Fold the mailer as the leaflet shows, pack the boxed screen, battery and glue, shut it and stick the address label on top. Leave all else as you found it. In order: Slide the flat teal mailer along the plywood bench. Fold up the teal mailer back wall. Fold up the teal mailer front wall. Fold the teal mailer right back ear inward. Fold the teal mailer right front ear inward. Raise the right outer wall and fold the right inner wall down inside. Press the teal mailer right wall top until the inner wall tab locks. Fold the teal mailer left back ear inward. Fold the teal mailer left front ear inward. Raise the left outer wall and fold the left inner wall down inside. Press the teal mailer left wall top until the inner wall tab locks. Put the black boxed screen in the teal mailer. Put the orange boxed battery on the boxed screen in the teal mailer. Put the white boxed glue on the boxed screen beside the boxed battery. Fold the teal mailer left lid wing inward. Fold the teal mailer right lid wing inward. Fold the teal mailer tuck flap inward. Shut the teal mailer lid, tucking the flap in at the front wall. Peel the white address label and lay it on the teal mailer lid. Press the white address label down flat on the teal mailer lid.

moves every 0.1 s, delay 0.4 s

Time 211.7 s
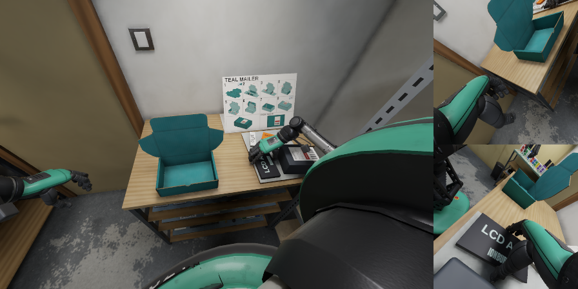C548 R558645356500600500401500483096t515488623i521604625m504606625r488606622l472605602e597581284 L395613298500600500463500407044t515483625i521424626m504424625r487423621l472421609e394578195 E471546

Rt500510502i500497502m500497501r500499500
Rt500511502i500493502
Rt500514501i500493501m500494500r500498500l500499501
Rt500515501
Rr500497500
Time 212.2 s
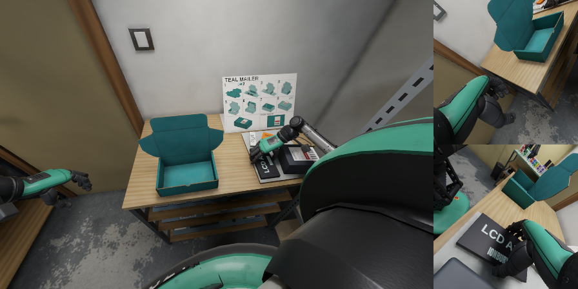C548 R558644356500600500401500483087t515497624i521602625m504598625r488597622l472596607e597581284 L395613298500600500463500407044t515483625i522424626m504424625r487423621l472421609e394577195 E471546

R500500500m500494500
R501497500
R501493500
R500486500
R499481500
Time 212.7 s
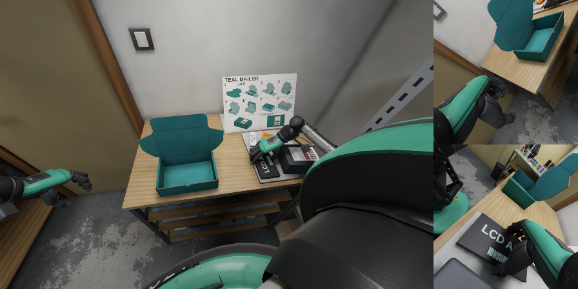C548 R558644356501600500401500483084t515498624i521597626m504597625r488597621l472594607e597581284 L395613298500600500463500407044t515483625i521424626m504424625r487423621l472421609e394577195 E471546

R500475500r500496501
R500477499
R500486499
hold
Rt499514501r500498500
